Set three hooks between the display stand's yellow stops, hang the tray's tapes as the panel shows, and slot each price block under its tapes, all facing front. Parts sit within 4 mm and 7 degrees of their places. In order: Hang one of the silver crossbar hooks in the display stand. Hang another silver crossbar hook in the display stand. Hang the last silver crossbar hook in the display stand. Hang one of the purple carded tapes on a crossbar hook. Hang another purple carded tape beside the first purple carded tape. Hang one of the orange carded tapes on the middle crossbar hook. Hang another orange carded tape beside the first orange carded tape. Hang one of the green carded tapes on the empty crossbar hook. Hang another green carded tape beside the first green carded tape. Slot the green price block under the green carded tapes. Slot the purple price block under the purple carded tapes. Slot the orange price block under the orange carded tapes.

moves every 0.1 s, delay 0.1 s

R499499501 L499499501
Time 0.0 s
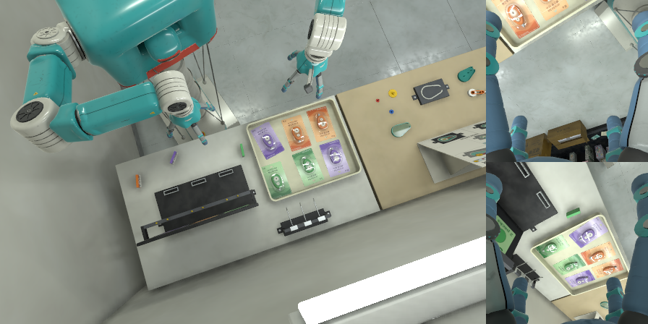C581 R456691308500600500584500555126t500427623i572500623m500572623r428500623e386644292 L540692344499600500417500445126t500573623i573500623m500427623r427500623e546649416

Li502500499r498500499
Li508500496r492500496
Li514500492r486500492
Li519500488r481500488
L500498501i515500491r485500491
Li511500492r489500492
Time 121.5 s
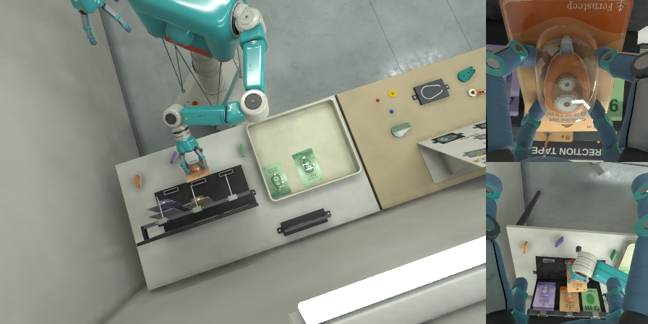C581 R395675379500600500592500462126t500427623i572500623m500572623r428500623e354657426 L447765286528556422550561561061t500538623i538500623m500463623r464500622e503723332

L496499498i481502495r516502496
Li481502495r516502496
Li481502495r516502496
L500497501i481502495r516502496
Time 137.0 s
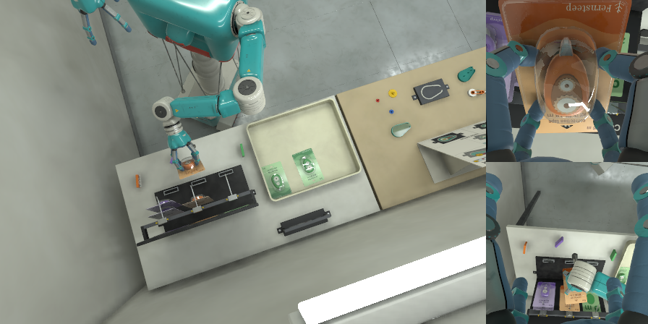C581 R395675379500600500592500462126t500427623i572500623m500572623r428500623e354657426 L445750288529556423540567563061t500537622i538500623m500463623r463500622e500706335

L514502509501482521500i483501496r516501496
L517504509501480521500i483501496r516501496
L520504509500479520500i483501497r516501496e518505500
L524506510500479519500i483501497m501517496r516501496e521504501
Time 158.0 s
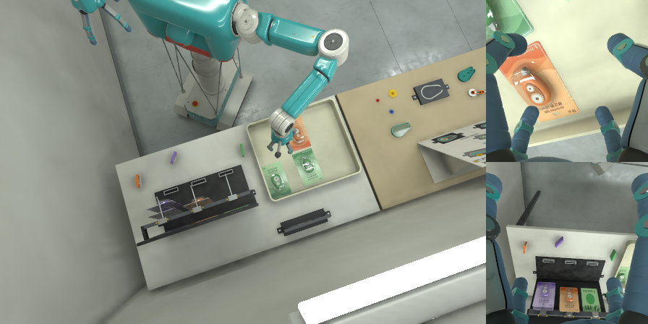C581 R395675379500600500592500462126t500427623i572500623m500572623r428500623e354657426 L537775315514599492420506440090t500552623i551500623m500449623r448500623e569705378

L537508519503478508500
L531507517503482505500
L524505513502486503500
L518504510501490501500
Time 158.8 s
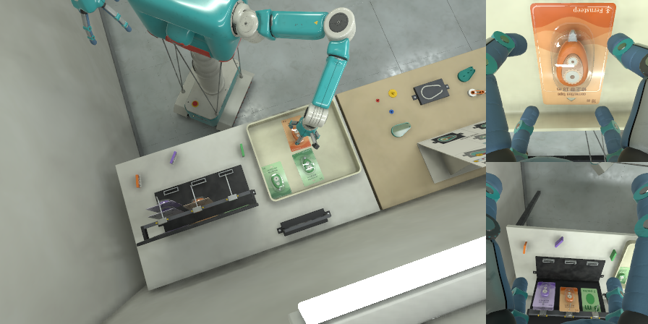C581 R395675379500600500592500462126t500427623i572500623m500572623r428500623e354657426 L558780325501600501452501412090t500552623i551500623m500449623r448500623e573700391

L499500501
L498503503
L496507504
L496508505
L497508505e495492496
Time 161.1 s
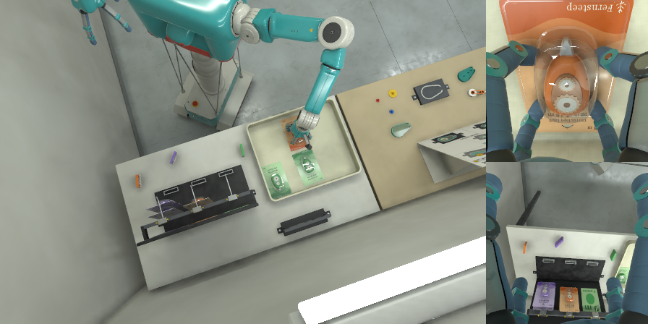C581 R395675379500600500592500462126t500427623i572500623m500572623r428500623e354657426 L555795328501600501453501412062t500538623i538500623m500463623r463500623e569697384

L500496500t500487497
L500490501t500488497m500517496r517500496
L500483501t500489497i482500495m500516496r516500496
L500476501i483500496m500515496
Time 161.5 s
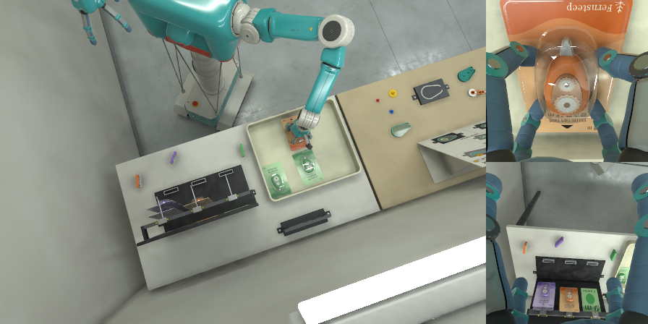C581 R395675379500600500592500462126t500427623i572500623m500572623r428500623e354657426 L555793328501600501453501412061t500537623i538500623m500463623r463500623e568696384

L500471501r515500496
L498475500500504500500
L496483499500510499500r516500496
L493489497500516498500m500516496
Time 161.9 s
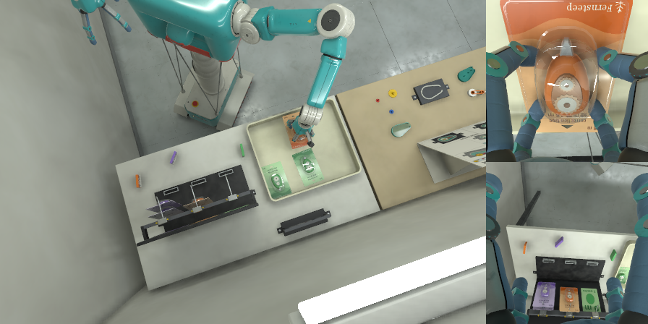C581 R395675379500600500592500462126t500427623i572500623m500572623r428500623e354657426 L554782328501600500449501414061t500537623i538500623m500463623r463500623e566690388

L490491496499520497500
L487491496498524496500
L484491495498527495500
L479492493498528494500
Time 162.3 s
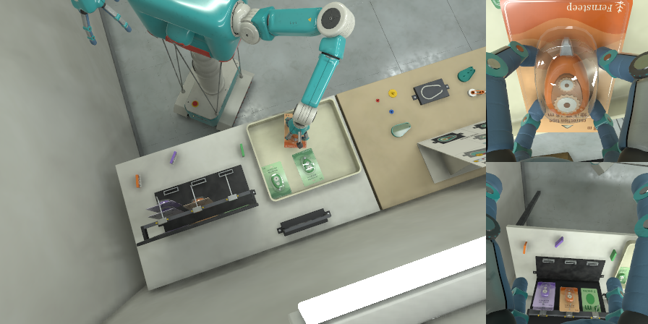C581 R395675379500600500592500462126t500427623i572500623m500572623r428500623e354657426 L550779326506600498424503435061t500537623i538500623m500463623r463500623e566690388

L475493492498528493500
L470493491498528492500
L466493489498528492500
L464493488498528491500
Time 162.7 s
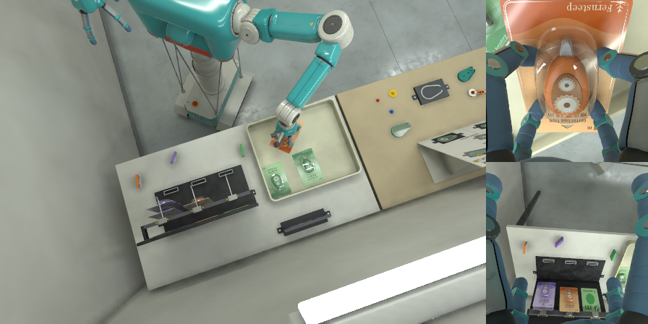C581 R395675379500600500592500462126t500427623i572500623m500572623r428500623e354657426 L538776322514599491404511474061t500537623i538500623m500463623r463500623e568695384

L463494488498527490500
L462494488498526490500
L461494488498527490500e486548463
L459494488498527489500e477536461
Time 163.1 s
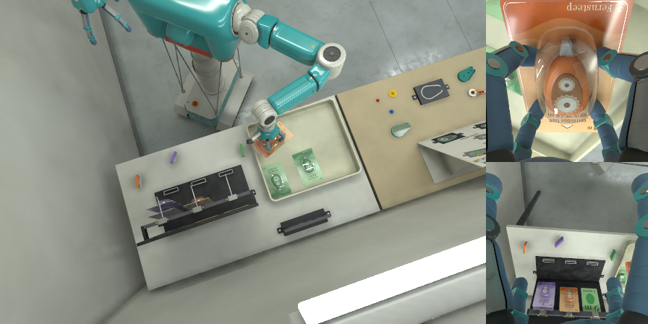C581 R395675379500600500592500462126t500427623i572500623m500572623r428500623e354657426 L521774316522596480404525514061t500537623i538500623m500463623r463500623e569718371

L459494488498527488500
L459494488499526488500e470517466
L459494488499526488500e467500469
L459493488498526488500e468490473
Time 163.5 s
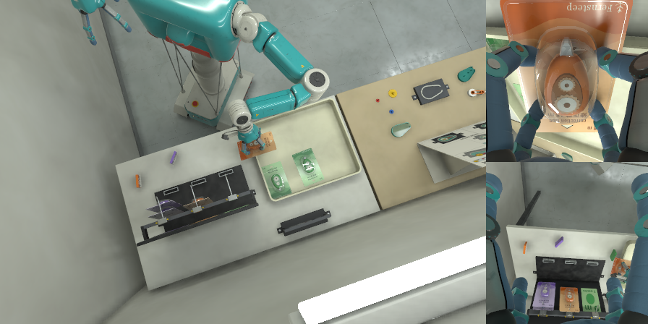C581 R395675379500600500592500462126t500427623i572500623m500572623r428500623e355658426 L503771309528591468424541550061t500537623i538500623m500463623r463500623e557730355

L460493488498526487500e466492475
L460494488498526487500e467493478
L460493487497526487500e467493481
L460493487497525486500e464497482
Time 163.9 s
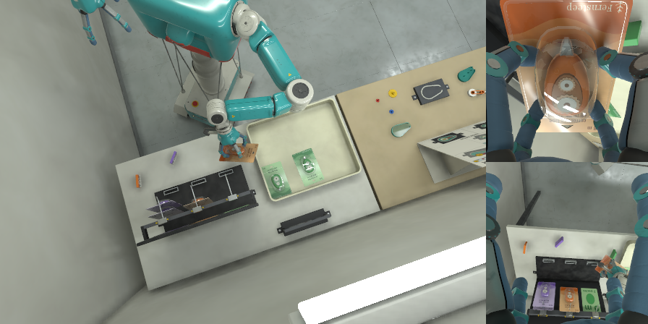C581 R395675379500600500592500462126t500427623i572500623m500572623r428500623e354657426 L485769303529584454459555573061t500537623i538500623m500463623r463500623e543726343

L460493487497524485500e465500484
L460494486496524484500e463500486
L460495485495523483500e462497488
L460496485494522482500e461497490
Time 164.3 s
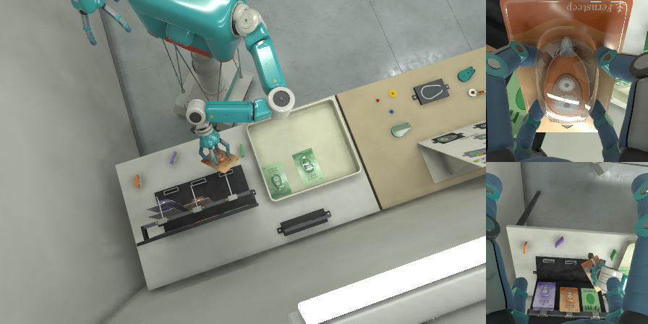C581 R395675379500600500592500462126t500427623i572500623m500572623r428500623e354658426 L467766296528574439502563577061t500537623i538500623m500463623r463500623e527726336

L461496484494521481500e462495493
L464498485494518481500
L468499486494514483500
L474501488495510487500
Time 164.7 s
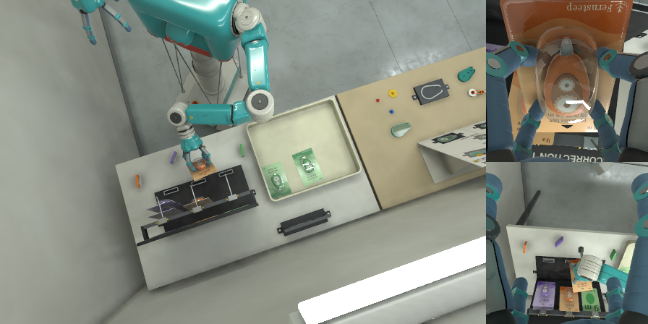C581 R395675379500600500592500462126t500427623i572500623m500572623r428500623e354657426 L450766288528560425542563566061t500537623i538500623m500463623r463500623e510723333

L481500490496507491500
L489499495498504494500
hold
Li483501495r516501496
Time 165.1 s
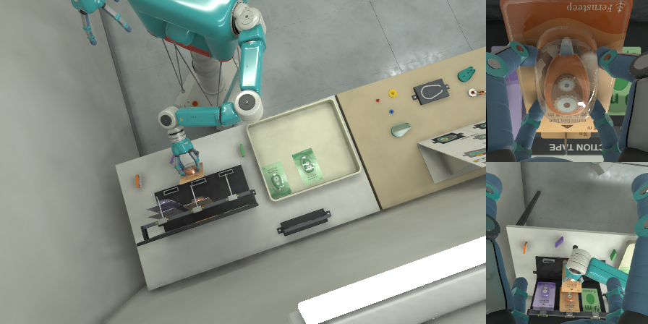C581 R395675379500600500592500462126t500427623i572500623m500572623r428500623e354657426 L443766284528553420556559558061t500537623i538500623m500463623r463500623e500724332

Li483501495r516501496
Li483501495r516501496
L501490499499500500500i482501495r516501496
L502479496499501500500i482501495r516501496
L503472495i482501495r517501496
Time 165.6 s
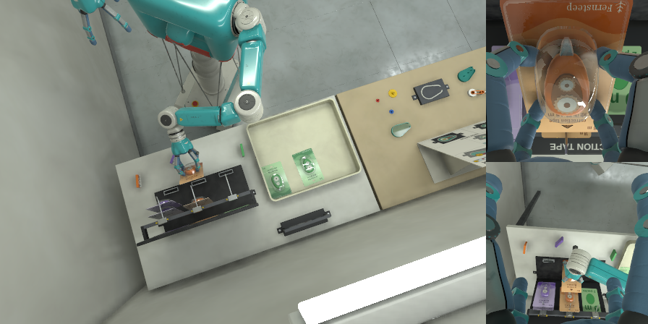C581 R395675379500600500592500462126t500427623i572500623m500572623r428500623e354657426 L443765284528553420556559558061t500537623i538500623m500463623r463500623e500723332

L503470495499501500500i482501495r517501496
L502474495499501499500i482501495r517501496
L502480496i482501495r517501496
L502491496499501500500i482501495r517501496
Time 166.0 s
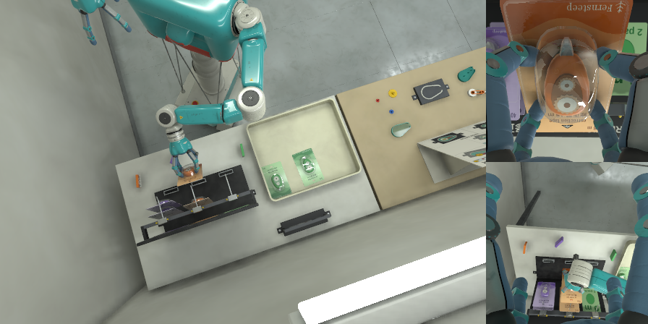C581 R395675379500600500592500462126t500427623i572500623m500572623r428500623e354657426 L444753281527552419557560557061t500537623i538500623m500463623r463500623e502718333

L503499494497501499500i482501495r517501496
L503504493496500499500i482501495r516501496e500499499
L502504494497500499500i482501495r516501496e499500500
L502503494496500499500i482502495r516501496
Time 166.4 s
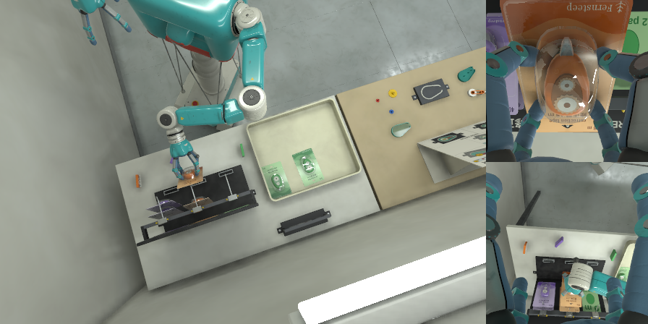C581 R395675379500600500592500462126t500427623i572500623m500572623r428500623e354657426 L445752278527548417558561554061t500537623i538500623m500463623r463500623e502717333

L503504493494500498500i482502495r517502496
L504507491491500497500i482502495r517502496
L505509488487500496500i482502495r517502496
L506509485484500495500i482502495r516502496
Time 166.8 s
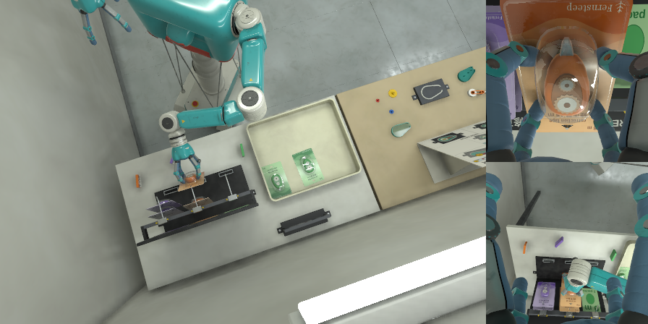C581 R395675379500600500592500462126t500427623i572500623m500572623r428500623e355658426 L446755275528540413560564548061t500537623i538500623m500463623r463500623e502719333

L506508482482500494500i482502495r516502496
L506506481480500493500i482502495r516502496
L507505481479500493500i482502495r517502496
L506504483482500494500i482502495r517502496
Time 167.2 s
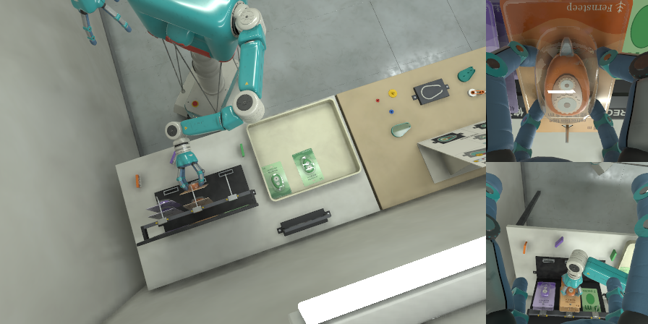C581 R395675379500600500592500462126t500427623i572500623m500572623r428500623e355658426 L449758267530512406566569530061t500537623i538500623m500463623r463500623e499725332

L505502487486501495500i482502495r517502496
L503500493491501497500i482502495r516502496
L502500497496500499500i482502496r517502496
Li482502496r516502496
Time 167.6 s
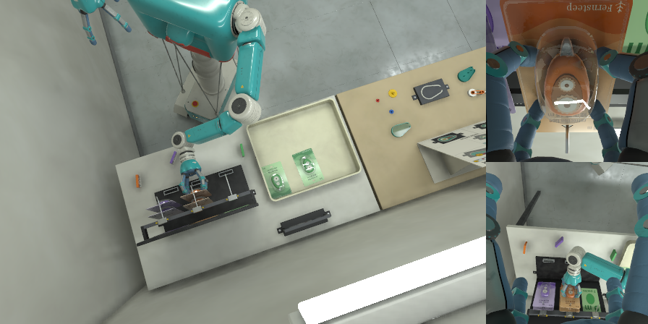C581 R395675379500600500592500462126t500427623i572500623m500572623r428500623e355658426 L451759260529489405571569514061t500537623i538500623m500463623r463500623e496731332

Li482502496r517502496
L500499501500500500500i482502495r516502496
Li482502495r516502496
Lt500490498i484502496m500514497r515502497
Lt500495499i493501499m500507499r507501499
Lt500501500i501500500m500499500r499500500
Lt500502500i502500500m500498500r498500500
Lt500503500i503500500m500497500r497500500
Lt500504500i503500500m500497500r497500500
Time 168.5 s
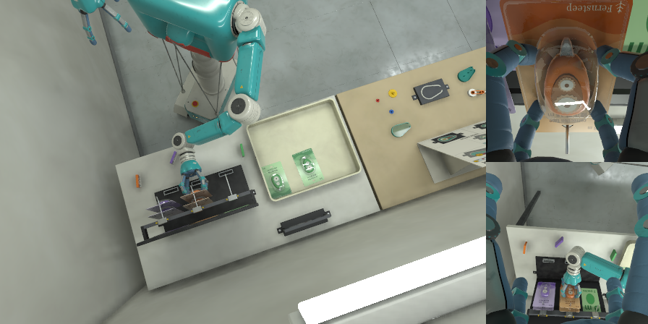C581 R395675379500600500592500462126t500427623i572500623m500572623r428500623e355658426 L451759260530488405572569514065t500540623i540500623m500461623r461500623e496731332

Lt500509500i509500500m500490500r490500500
Lt500510500i510500500m500489500r489500500
Li509500500
Lt500504500m500495500
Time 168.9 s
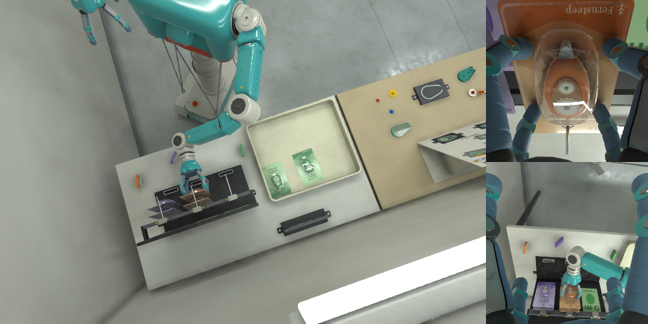C581 R395675379500600500592500462126t500427623i572500623m500572623r428500623e355658426 L451759260530488405572568514083t500549623i548500623m500452623r452500623e496731332

hold
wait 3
L500498503
L499498505
L498498509e498496500
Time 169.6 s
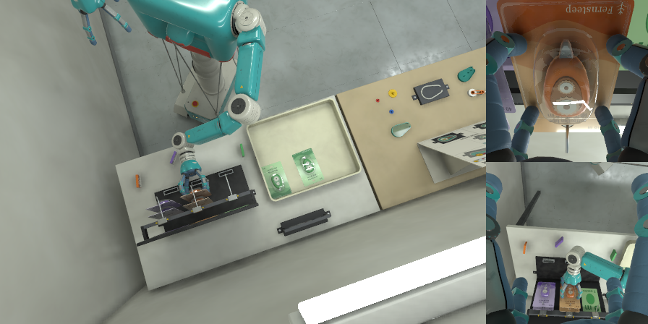C581 R395675379500600500592500462126t500427623i572500623m500572623r428500623e355658426 L451759261530488405572568514089t500551623i551500623m500449623r449500623e496731332

L496499515
L493499523
L492498528
L496498525502501500500
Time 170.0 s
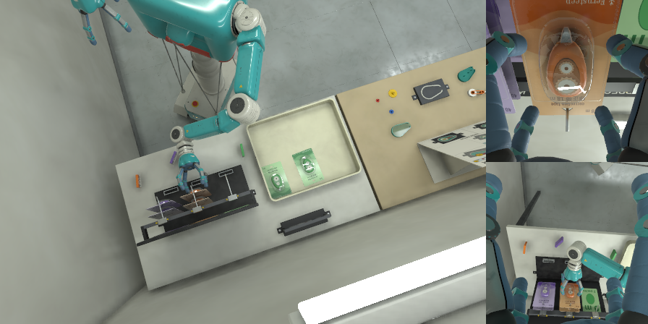C581 R395675379500600500592500462126t500427623i572500623m500572623r428500623e355658426 L449760268530488405572568514089t500551623i551500623m500449623r449500623e495730333

L502499520505502501500
L512500517510502503500
L521501517515503504500e534485500
L533502520520505504500e549480503
